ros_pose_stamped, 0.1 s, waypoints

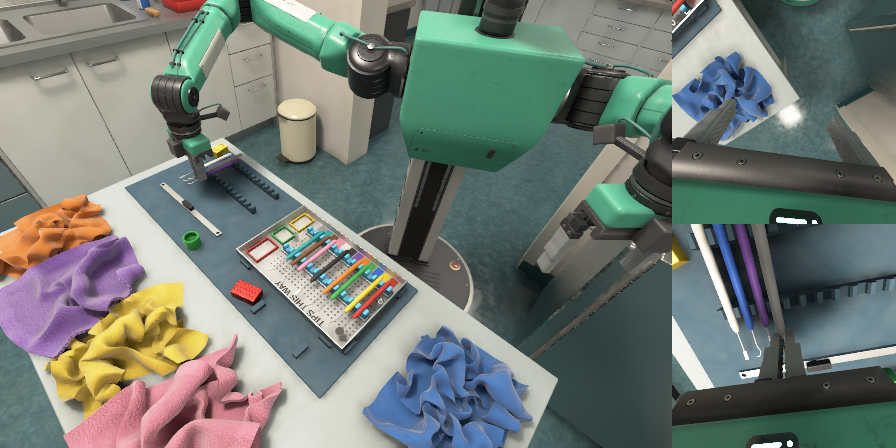R 307 -621 52, 1 0 -100, 51 86 1, 4. L 540 127 251, 0 1 -100, -25 97 1, 110. Base. Camera 883 -165 598, -67 -12 -73, -22 97 5
right_pose: {position: {x: 0.3065, y: -0.6213, z: 0.0523}, orientation: {x: 0.263, y: 0.965, z: 0.003, w: 0.003}}
right_gripper: {position: 0.0044}
left_pose: {position: {x: 0.5399, y: 0.1273, z: 0.2511}, orientation: {x: 0.126, y: -0.992, z: -0.003, w: 0.002}}
left_gripper: {position: 0.1100}
base: {forward: 0.0000, left: 0.0000, turn_left: 0.000}

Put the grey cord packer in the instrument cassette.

right_pose: {position: {x: 0.3065, y: -0.6212, z: 0.0620}, orientation: {x: 0.260, y: 0.966, z: -0.001, w: 0.001}}
right_gripper: {position: 0.0050}
left_pose: {position: {x: 0.5402, y: 0.1279, z: 0.2509}, orientation: {x: 0.126, y: -0.992, z: -0.003, w: 0.002}}
base: {forward: -0.0003, left: -0.0005, turn_left: 0.000}
